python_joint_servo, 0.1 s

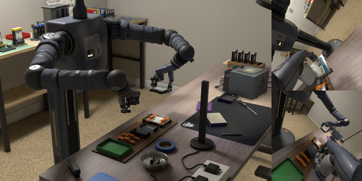R joints 77 59 -75 84 -54 84 100, 502 -268 168, -3 12 -99, -22 97 13, 0, tips 17 38 108, 19 53 108, 7 45 63, -10 43 56, -22 41 50. L joints 78 37 -81 89 120 -102 -133, 444 129 130, -1 -34 -94, 100 -3 0, 63, tips 16 -8 125, 24 -86 126, 6 -86 125, -10 -43 56, -22 -42 51. Torso joints 623. Base. Camera 1299 -1426 798, -51 78 -36, 84 54 -1
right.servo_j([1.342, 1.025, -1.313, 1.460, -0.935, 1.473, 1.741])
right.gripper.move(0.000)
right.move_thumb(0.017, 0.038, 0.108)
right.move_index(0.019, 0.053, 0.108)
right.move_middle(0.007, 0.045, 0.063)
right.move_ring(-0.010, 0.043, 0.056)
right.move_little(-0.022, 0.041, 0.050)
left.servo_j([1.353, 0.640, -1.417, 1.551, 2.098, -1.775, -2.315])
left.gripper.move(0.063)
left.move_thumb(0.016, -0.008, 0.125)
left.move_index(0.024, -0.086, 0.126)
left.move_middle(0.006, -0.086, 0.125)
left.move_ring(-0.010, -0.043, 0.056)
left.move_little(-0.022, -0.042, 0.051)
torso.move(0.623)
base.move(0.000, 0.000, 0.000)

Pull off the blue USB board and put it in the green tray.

right.servo_j([1.309, 1.029, -1.355, 1.415, -1.046, 1.475, 1.648])
right.move_thumb(0.023, 0.068, 0.082)
right.move_index(0.026, 0.026, 0.082)
right.move_ring(-0.010, 0.043, 0.055)
right.move_little(-0.021, 0.041, 0.051)
left.servo_j([1.355, 0.665, -1.519, 1.572, 1.995, -1.801, -2.304])
left.gripper.move(0.048)
left.move_thumb(0.018, -0.058, 0.110)
left.move_index(0.022, -0.062, 0.122)
left.move_middle(0.006, -0.060, 0.118)
